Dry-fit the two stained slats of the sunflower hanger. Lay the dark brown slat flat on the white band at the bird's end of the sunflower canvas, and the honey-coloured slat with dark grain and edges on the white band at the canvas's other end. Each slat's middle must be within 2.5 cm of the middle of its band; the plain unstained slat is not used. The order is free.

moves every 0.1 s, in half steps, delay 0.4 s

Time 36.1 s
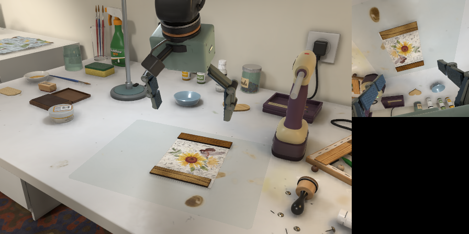C526 R512569396513594532407500538138e477443315

hold
hold
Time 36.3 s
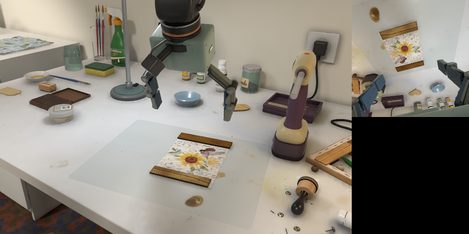C526 R512569396513594532407500538138e477443315

done
